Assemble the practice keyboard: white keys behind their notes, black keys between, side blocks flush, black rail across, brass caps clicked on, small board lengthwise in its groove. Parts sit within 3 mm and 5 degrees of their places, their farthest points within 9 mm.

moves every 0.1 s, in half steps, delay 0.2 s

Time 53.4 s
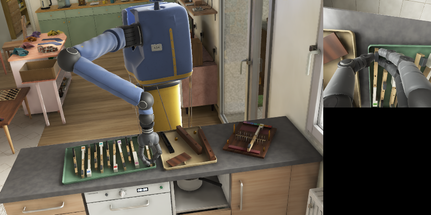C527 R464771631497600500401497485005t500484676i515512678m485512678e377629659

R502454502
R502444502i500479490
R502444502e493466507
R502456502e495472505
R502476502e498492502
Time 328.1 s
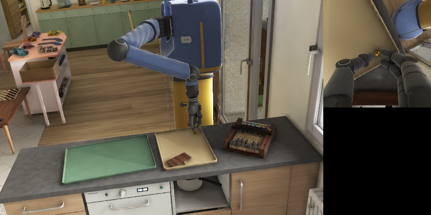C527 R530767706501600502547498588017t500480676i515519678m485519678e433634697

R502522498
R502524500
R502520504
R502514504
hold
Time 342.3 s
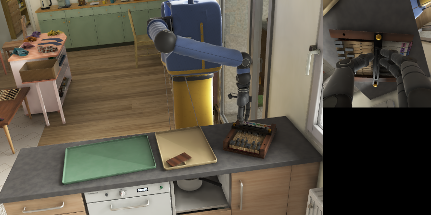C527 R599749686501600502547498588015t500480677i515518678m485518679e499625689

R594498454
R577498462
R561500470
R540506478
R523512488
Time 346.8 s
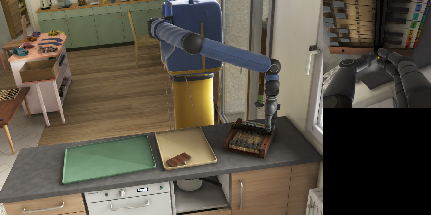C527 R633755668501600501547498588000t500487676i515510678m485509678e533633696

hold
Rt500501500
Rt500498500i500503500m500504500
Rt500494501i500506501m500508501
Rt500493501i500507501m500509501
hold
R498498502
hold
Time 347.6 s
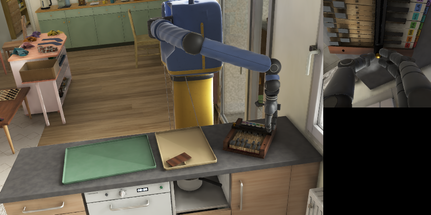C527 R633755668501600502547498588008t500484677i515515678m485514678e533632696

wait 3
R498484502
R496468502500504502500t500497500i500504500m500503500
R482456498502516504500t500488500i500512500m500512500e492478499
R463454494505528506500t500480500i500520500m500520500e481474496
R442470486509544509500t500475500i500525500m500525500e479472496
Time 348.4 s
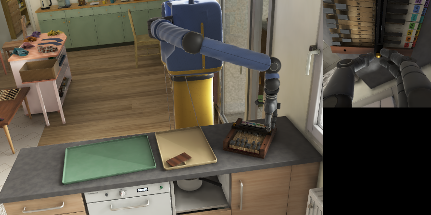C527 R632752668500600502548498587015t500481677i515518678m485518678e532631696

R428490483513556511500t500474500i500527500m500527500e479474496
R422500482513560511500t500473499i500528499m500528499e469488491
R420500480515560509500t500473499i500528499m500528499e454496487
R420502482517560508500t500475499i500526499m500526499e448504485
R420500482517562506500t500483500m500518500e440506484
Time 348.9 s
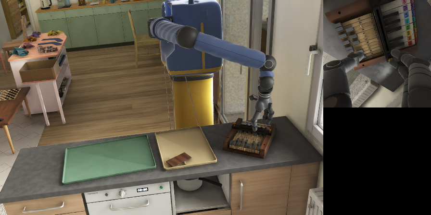C527 R617746664495599510580497560083t500446677i515552679m485552678e524623694

R420500484517560504500e428506483
R418502482516560502500m500503500e412522481
R420502482518560500500t500499500e397540480
R418502482518562498500
R418500482518560496500
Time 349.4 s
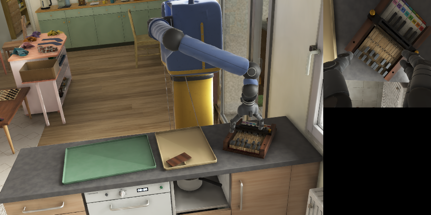C527 R598747660500597525599497513134t500421677i515577678m485578678e504624690

R418502482516560494500
R420502484515560492500
R420502486515560490500e355560517
R422500486513560489500e352558525
R422500486511558487500e349574539
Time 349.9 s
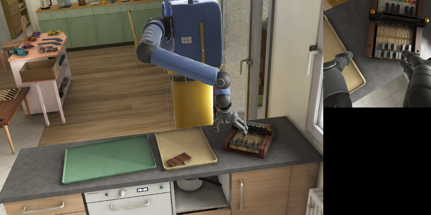C527 R574748654523591534588496452135t500420677i515577678m485578678e468638688

R422502488511558485500
R422502486509560485500
R422502488507560485500
R420500488506560483500
R422502488502560482500
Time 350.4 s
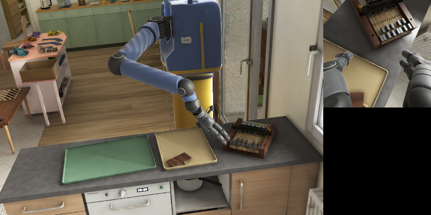C527 R553749649549584522548495413135t500420677i515577678m485578678e427656700

R422502488500560482500e377554597
R423502490498560482500e388546600
R425500490498560482500e400542601
R425502490496560482500e410540602
R425502490492560483500e420538601
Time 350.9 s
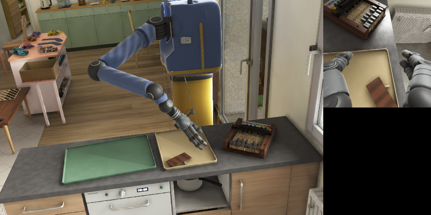C527 R531750645565575491493494400135t500420677i515577678m485578678e393670724

R425504490490560485500e431532593
R427506491488560485500e442528586
R433518491487558487500
R441536492487552489500
R463556494491534493500
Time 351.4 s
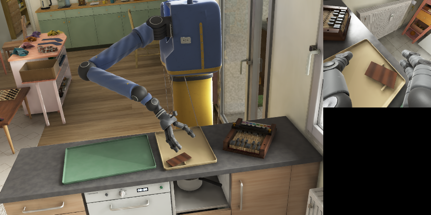C527 R510751640559564451440493420135t500420677i515578678m485578678e373678748

R486564497496516498500
R500556500e508526503
R502540502
R504520504
R502512504
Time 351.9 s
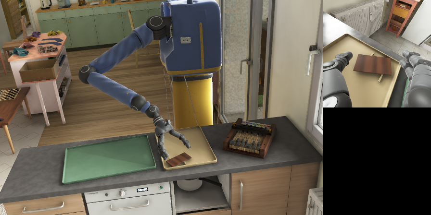C527 R501764638546559433421493439135t500420677i515578678m485578678e371688756

hold
hold
R504496502
hold
hold
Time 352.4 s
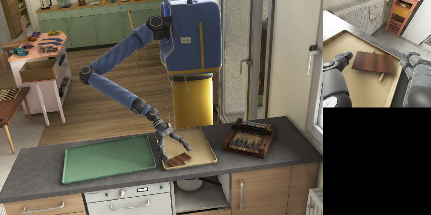C527 R501768638546558433421493439135t500420677i515578678m485578678e372689757

hold
hold
R504496502
hold
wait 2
R504508504500498498500
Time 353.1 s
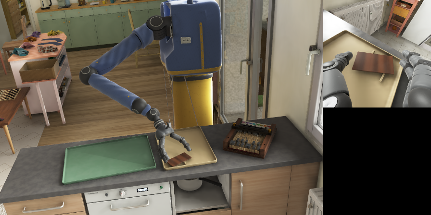C527 R501768638546558433421493439135t500420677i515578678m485578678e372690756

R505520506
R505526506500500498500
R504524504500500498500
R502520504
R502514502
R502506502
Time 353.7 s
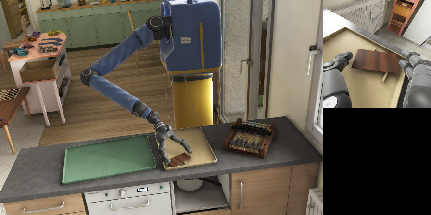C527 R502773638548558434421494438135t500420677i515578678m485578678e373692757

hold
hold
Rt500506500i500494500m500495500
hold
Ri500494500m500494500
Ri500496501m500494501
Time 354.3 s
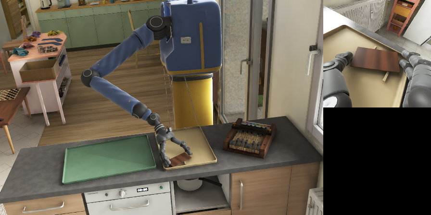C527 R502775638548557433422494438134t500421677i515577678m485578678e374694757

R502498504t500501500m500494501
Rt500502501i500496501
Rt500515502i500487501m500485502
Rt500528501i500477500m500476502
Rt500531501i500477500m500472502
Rt500528500i500484499m500470501
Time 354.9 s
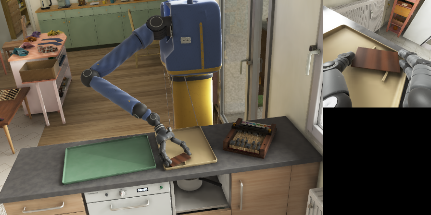C527 R502775638547557433422493438122t500426677i515568679m485574678e373694757

Rt500521499i500495499m500472501
Rt500513500i500505500m500476502
Rt500506500i500511500m500480502
R502496502t500504500i500512500m500483502
Rt500503500i500510500m500485502
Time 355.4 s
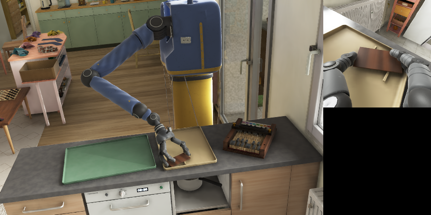C527 R502775639548558434422494438106t500433677i515545678m485577677e373694757

Rt500503500i500507500m500487502
Rt500503501i500505500m500489502
Rt500503501i500504500
R502492502t500503500m500491501e498490496
R502484502
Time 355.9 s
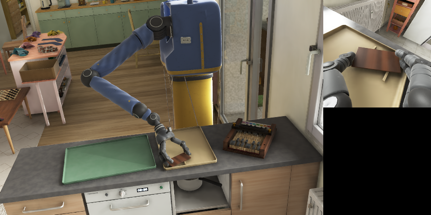C527 R502775639548558434421494438115t500428676i515559679m485574677e373694757

R502470502t500503500i500502500m500493501
R500458502
R500454502
R504460502
R504472502
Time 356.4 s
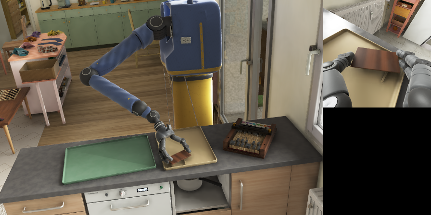C527 R502770638548558434421494438119t500426676i515563679m485572677e372691757

R502484502
R502494502
hold
hold
hold
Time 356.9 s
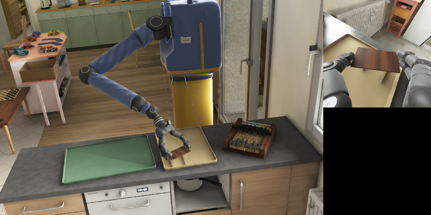C527 R502764638548558434421494438119t500426676i515563679m485572677e371688757

B500500501
B500500511
Rm500494501 B500500528
B500500544
B500500549
B500500546
